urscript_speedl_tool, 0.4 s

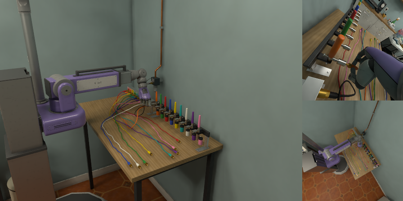R -27 642 1523, -2 99 14, 30 14 -95, 0, tips 15 38 104, 20 56 103, 7 33 70, -8 29 64, -17 31 56. Base. Camera 742, 0 36 93, 100 0 0

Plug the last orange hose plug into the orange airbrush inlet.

speedl(in_tool([0.010, -0.003, 0.000, 0.00, 0.00, 0.00]), a=5)
rq_move(255)
set_thumb([0.001, -0.001, 0.003])
set_index([0.003, -0.002, -0.002])
set_middle([0.000, 0.000, 0.000])
set_ring([0.000, 0.000, 0.000])
set_little([0.000, 0.000, 0.000])
set_base([0.000, 0.000, 0.000])
